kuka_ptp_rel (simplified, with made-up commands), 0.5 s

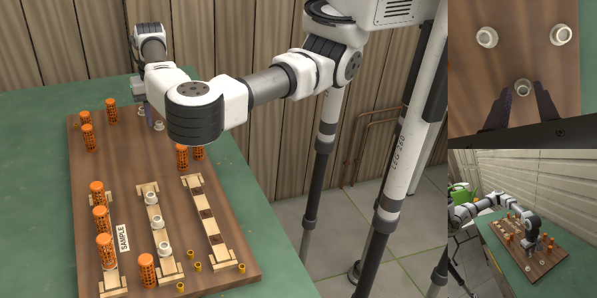R joints -30 93 92 124 89 87 -4, 582 -213 50, 0 0 -100, -100 -1 0, 34. Torso joints 635. Base. Camera 708 753 702, -24 -75 -62, -95 30 0

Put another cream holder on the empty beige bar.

PTP_REL {A1 0.08, A2 -0.43, A3 0.98, A4 -0.02, A5 0.87, A6 -0.55, A7 -0.07}
GRIP(12.9)
